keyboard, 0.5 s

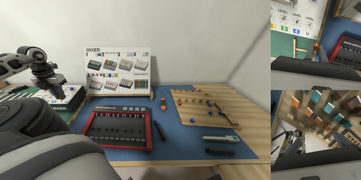R 474 208 -155, 0 100 0, 77 0 -64, 110. L -388 310 352, 1 100 -1, 100 -1 1, 18. Base. Head 40 37. Camera 455, 0 61 80, 100 0 0

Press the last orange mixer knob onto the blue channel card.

L> a73 f2 w104 x18
